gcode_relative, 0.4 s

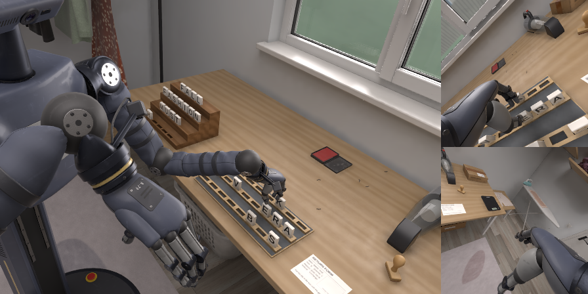R 513 -203 1225, 0 0 -100, 100 0 0, 96, tips 15 -12 123, 21 106 124, 4 106 125, -13 107 122, -28 104 102. L 587 371 866, 4 7 -100, -52 -85 -8, 25, tips 15 -27 124, 23 -67 125, 6 -67 125, -10 -40 66, -21 -39 60. Base. Camera 680 -490 1646, -26 78 -58, 93 36 8

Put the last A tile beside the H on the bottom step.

T2 G91 G1 X63.3 Y-36.8 Z-6.3 A0.1 B-0.2 C-0.3 S24.9
